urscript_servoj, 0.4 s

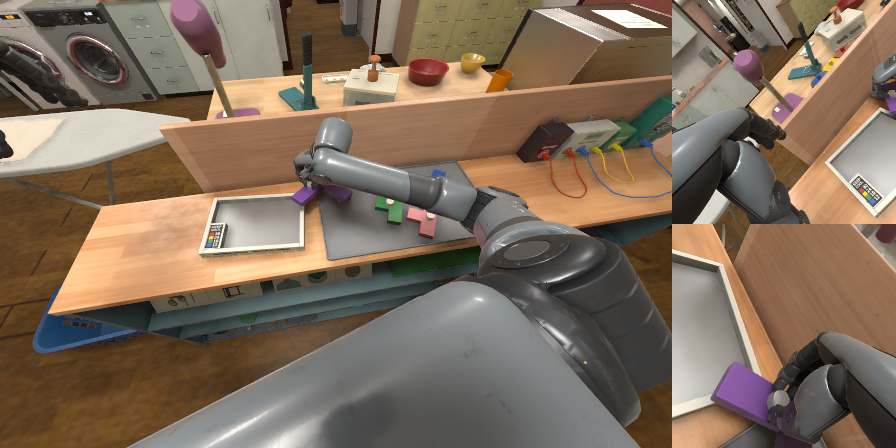R joints 30 50 -39 114 37 -70 35, 585 -161 103, -2 -5 -100, 94 33 -4, 15, tips 17 30 123, 25 61 124, 6 61 124, -13 42 57. L joints 53 65 -11 115 82 -96 20, 552 222 424, 1 0 -100, -86 51 -1, 96, tips 17 13 122, 29 -106 123, 6 -107 125, -18 -107 121. Torso joints 679. Camera 114 -30 601, 50 -23 -83, -42 -91 0
servoj([0.5172, 0.8711, -0.6893, 1.9820, 0.6435, -1.2230, 0.6071]) # right
rq_move(215) # right
set_thumb([0.017, 0.030, 0.123]) # right
set_index([0.025, 0.061, 0.124]) # right
set_middle([0.006, 0.061, 0.124]) # right
set_ring([-0.013, 0.042, 0.057]) # right
servoj([0.9262, 1.1300, -0.1839, 2.0063, 1.4353, -1.6787, 0.3535]) # left
rq_move(0) # left
set_thumb([0.017, 0.013, 0.122]) # left
set_index([0.029, -0.106, 0.123]) # left
set_middle([0.006, -0.107, 0.125]) # left
set_ring([-0.018, -0.107, 0.121]) # left
set_torso([0.679])

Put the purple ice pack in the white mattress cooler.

servoj([0.6874, 0.6180, -0.8067, 1.7648, 0.4040, -1.4090, 0.9227]) # right
rq_move(254) # right
set_thumb([0.021, 0.063, 0.108]) # right
set_index([0.024, 0.043, 0.117]) # right
set_middle([0.006, 0.043, 0.116]) # right
set_ring([-0.013, 0.041, 0.057]) # right
servoj([0.9251, 1.1308, -0.1817, 2.0092, 1.4368, -1.6793, 0.3554]) # left
